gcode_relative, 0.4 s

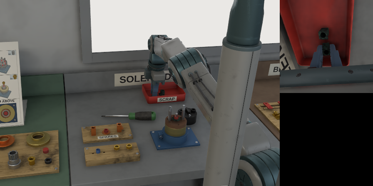R 782 165 27, 13 3 -99, -98 -14 -13, 15. Base. Camera -546 326 730, 88 -7 -47, -6 -100 3

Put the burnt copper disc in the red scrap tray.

G91 G1 X0.1 Y-0.2 Z5.5 A0.0 B0.0 C0.0 S30.4
